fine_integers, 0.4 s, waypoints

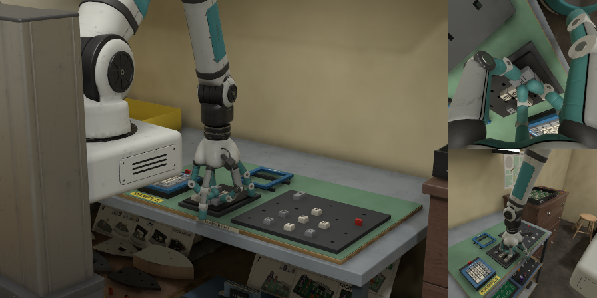R 476 118 35, 1 0 -100, -10 99 0, 15, tips 0 -17 133, 89 -29 145, 9 12 132, -8 12 132, -89 -29 145. Base. Camera -658 -990 640, 69 66 -29, 69 -72 0
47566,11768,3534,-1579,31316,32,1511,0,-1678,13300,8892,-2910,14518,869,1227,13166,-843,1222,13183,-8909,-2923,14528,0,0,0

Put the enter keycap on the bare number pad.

47535,11811,3520,-1448,31314,-32,1123,0,-1587,13304,8912,-2912,14497,870,1218,13255,-845,1213,13272,-8960,-2910,14489,1,20,0
